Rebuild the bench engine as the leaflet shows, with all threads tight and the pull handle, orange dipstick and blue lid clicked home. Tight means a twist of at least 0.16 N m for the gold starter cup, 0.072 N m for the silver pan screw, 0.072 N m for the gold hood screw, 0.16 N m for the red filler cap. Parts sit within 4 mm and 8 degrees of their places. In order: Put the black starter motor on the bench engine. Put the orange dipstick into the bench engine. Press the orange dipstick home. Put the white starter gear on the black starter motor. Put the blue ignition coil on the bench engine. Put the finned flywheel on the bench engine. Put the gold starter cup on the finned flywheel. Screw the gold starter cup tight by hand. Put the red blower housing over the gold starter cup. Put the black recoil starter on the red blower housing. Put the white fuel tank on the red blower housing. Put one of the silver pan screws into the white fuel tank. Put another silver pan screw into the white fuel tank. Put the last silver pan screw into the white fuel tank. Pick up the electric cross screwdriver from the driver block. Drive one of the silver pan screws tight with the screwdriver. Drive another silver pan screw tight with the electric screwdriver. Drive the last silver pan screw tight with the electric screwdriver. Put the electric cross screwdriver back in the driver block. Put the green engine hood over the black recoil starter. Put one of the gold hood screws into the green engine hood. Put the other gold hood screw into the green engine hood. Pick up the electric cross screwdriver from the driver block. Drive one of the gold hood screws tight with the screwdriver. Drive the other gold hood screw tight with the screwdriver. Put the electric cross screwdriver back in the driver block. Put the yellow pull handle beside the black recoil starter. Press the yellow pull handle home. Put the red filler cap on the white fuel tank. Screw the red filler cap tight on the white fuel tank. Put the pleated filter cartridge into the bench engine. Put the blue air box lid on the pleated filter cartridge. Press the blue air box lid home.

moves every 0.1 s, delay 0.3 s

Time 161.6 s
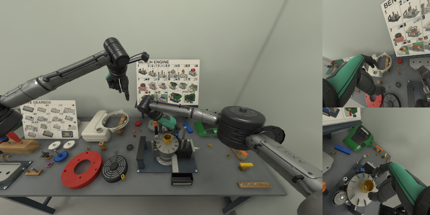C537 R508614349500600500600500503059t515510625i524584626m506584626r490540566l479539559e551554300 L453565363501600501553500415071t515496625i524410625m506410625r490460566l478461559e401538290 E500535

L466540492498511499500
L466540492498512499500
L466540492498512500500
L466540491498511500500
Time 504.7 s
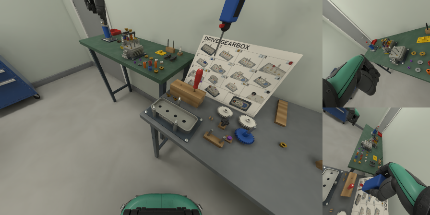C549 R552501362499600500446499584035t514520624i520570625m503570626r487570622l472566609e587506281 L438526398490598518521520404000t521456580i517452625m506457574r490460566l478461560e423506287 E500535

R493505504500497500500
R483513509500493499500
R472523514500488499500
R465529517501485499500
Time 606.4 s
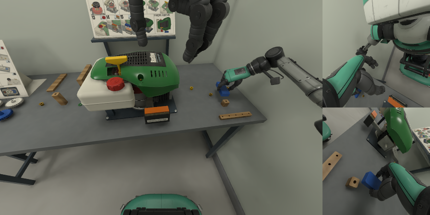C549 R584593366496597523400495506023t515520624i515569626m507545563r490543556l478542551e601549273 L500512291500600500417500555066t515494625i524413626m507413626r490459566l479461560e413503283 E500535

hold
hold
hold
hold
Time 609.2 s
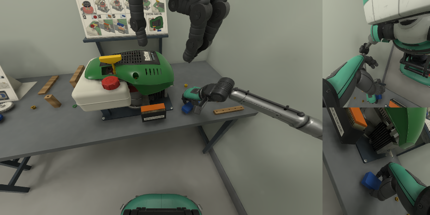C549 R535603345513597519433495574022t514520624i515569625m507545563r490543556l478542551e609557263 L500512291500600500417500555066t515494625i524413626m507413626r490459566l479461560e413503282 E500535

hold
hold
hold
hold
R500500499500500499500
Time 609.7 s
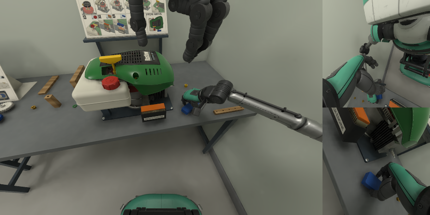C549 R535605345513597519433495574023t514519625i515569625m507545563r490543555l478542550e609557263 L500512291500600500417500555066t515494625i524413626m507413626r490459566l479461560e413503282 E500535

R500503500500500498500
R500505500
R500505500500500499500
R500503500
R499502500
R499503499
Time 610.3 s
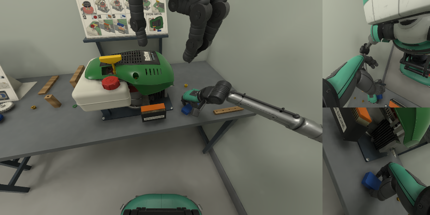C549 R535606345515597519433496574023t514519625i515569625m507545563r490543555l478542550e609558263 L500512291500600500417500555066t515494625i524413626m507413626r490459566l479461560e413503282 E500535

R500503499
R500499500t502515497l501500501
Rt503516497i502486497
hold
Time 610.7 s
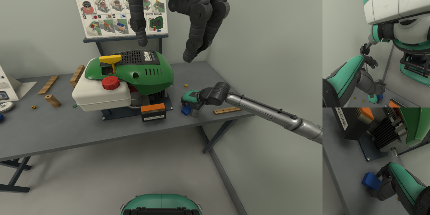C549 R535608345515597519433496574023t514519625i515569625m507545563r490543555l478542550e608558263 L500512291500600500417500555066t515494625i524413626m507413626r490459566l479461560e413503282 E500535

hold
Rt501516497
hold
R500500499t501511498i502490498
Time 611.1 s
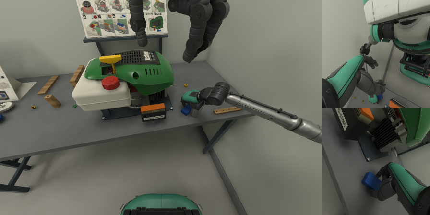C549 R535607345515597519433496574023t514519625i515569625m507545563r490543555l478542551e608558263 L500512291500600500417500555066t515494625i524413626m507413626r490459566l479461560e413503282 E500535

Rt500503500i500497500
Rt500499500i500501500
Rt500498500i500501500
Rt500498500i500502500
Rt500498500i500502500
R501499500t500494500i500507500m500499502r500499502l500499501
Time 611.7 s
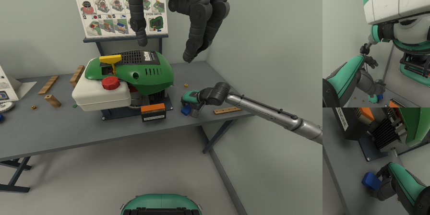C549 R535607345515597519433496574024t514518625i515570626m507545563r490544555l478542551e608558263 L500512291500600500417500555066t515494625i524413626m507413626r490459566l479461560e413503282 E500535

R501495501500501501500t501491500i500510500m500499506r500498504l500499504
R502492502498501502500t501493500r500496505l500499503
R505493504494500507500t500499500m500500506r500498506l501499505
R508496506491500511500t500502500m500500506r500500504l500500503
R511498508489500514500r500500504l500500503
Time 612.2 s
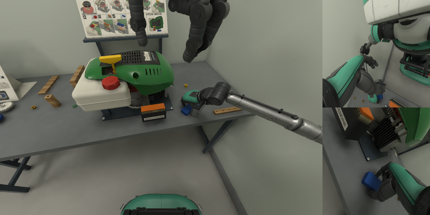C549 R535607345515597519433496575033t514512625i515577626m507544565r490542557l478541552e609558263 L500512291500600500417500555066t515494625i524413626m507413626r490459566l479461560e413503282 E500535

R512498509488500515500m500500503l500500502
R512497509488500516500r500500502
R511497509488500516500r500500502
R510498508488500516500l500500501
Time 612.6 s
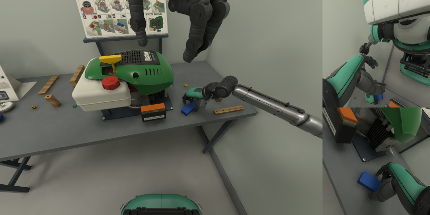C549 R537605347501600507434496575036t515511625i515582626m507544573r490541563l478540557e609557263 L500512291500600500417500555066t515494625i524413626m507413626r490459566l479461560e413503282 E500535

R510499508489500515500
R510499508489500514500m500500501
R509499507490500512500l501499501
R506500505493500509500
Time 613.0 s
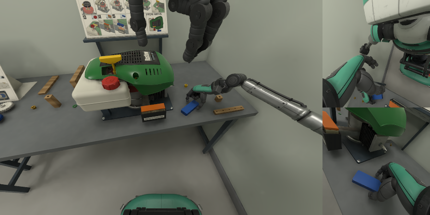C549 R541604349481598492435494576036t515512625i515582626m507544574r490540566l478540558e608558264 L500512291500600500417500555066t515494625i524413626m507413626r490459566l479461560e413503282 E500535

R503500502496501506500
hold
R500499500
hold
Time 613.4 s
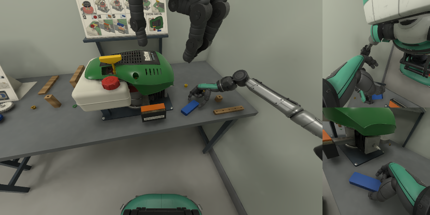C549 R544604352462589477436493577036t515512625i515582626m507544574r490540566l479539560e605561266 L500512291500600500417500555066t515494625i524413626m507413626r490459566l479461560e413503282 E500535

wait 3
R499501500
R499503500
R499505500499500500500
R500505500
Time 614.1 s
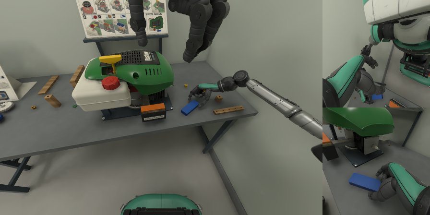C549 R544604352459588476437492577036t515512625i515582626m507544574r490540566l479539560e604561266 L500512291500600500417500555066t515494625i524413626m507413626r490459566l479461560e413503282 E500535

R500504500
R500504499
R500504499
R500504500
